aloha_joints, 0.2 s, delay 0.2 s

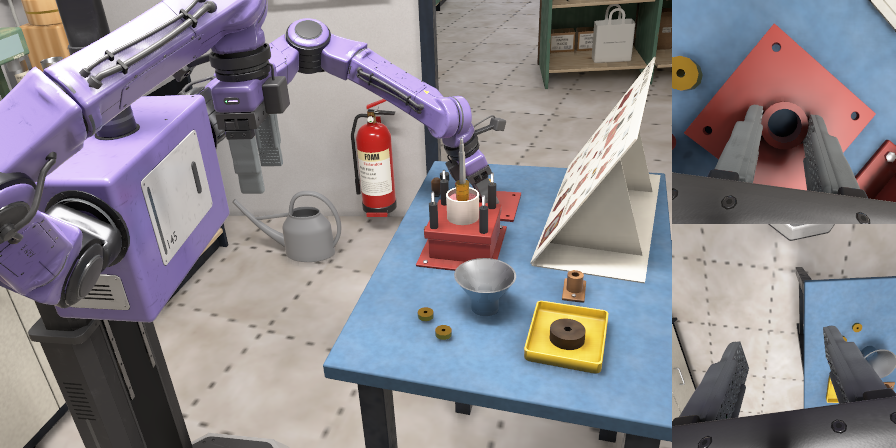R joints 154 45 71 110 95 128 -163, 340 -152 368, 0 0 -100, 0 100 0, 66. L joints 119 58 40 91 -77 -60 -109, 600 418 25, 35 14 -93, 37 -93 0, 37. Torso joints 668. Base. Camera 634 -855 710, -24 83 -50, 97 22 -11
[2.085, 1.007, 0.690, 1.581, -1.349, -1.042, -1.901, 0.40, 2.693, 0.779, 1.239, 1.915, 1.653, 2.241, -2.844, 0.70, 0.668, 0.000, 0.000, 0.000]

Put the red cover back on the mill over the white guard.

[2.125, 1.017, 0.690, 1.594, -1.323, -1.081, -1.903, 0.29, 2.694, 0.781, 1.240, 1.917, 1.653, 2.241, -2.843, 0.70, 0.668, 0.000, 0.000, 0.000]
